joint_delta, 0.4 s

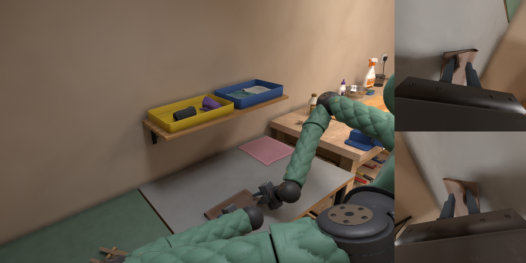R joints 90 31 -128 134 15 -85 31, 601 -59 32, 77 3 -64, -64 -3 -77, 26. L joints 68 51 -105 137 6 -86 11, 598 158 31, 77 3 -64, 64 3 77, 26. Torso joints 655. Camera -49 678 856, 75 -50 -43, -57 -82 -6

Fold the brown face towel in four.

R503513502505501507492499 L504512503503507509495499 T499
